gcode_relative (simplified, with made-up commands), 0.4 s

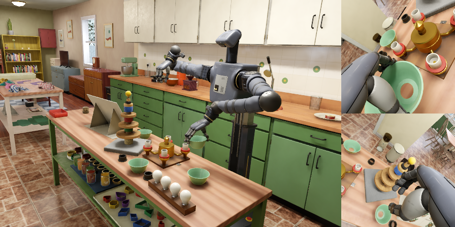R 429 -210 442, 0 0 -100, 98 21 0, 25, tips 15 27 125, 24 66 125, 6 67 125, -10 41 66, -22 39 59. L 393 184 154, 0 0 -100, -96 27 0, 96, tips 16 19 119, 21 -108 123, 4 -94 125, -12 -95 122, -28 -107 101. Base. Camera 1111 1329 663, -42 -87 -26, -90 43 3

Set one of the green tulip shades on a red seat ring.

T1 G91 G1 X0.0 Y0.0 Z0.0 A0.0 B0.0 C0.0 S24.4
T2 G91 G1 X9.7 Y-61.5 Z2.4 A0.5 B0.2 C-14.5 S90.6
T2 M100 (index) -0.3 -1.4 -0.9
T2 M100 (little) -0.1 -0.9 -0.9
